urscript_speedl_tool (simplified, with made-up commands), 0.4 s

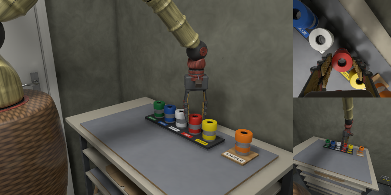R 196 404 957, 1 100 0, 100 -1 -4, 57. Base. Camera 1360, -1 31 95, 100 3 0

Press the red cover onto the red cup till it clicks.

speedl(in_tool([0.000, -0.001, 0.014, -0.01, 0.01, 0.00]), a=5)
rq_move(113)
set_base([0.000, 0.000, 0.000])
